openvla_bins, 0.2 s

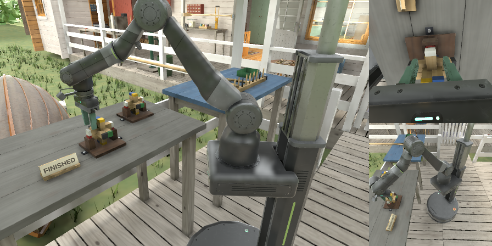R -391 5 997, -1 90 44, -74 -30 60, 49. Base. Camera 1404, 0 -90 -44

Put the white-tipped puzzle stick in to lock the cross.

127 107 110 128 128 128 140 128 128 128
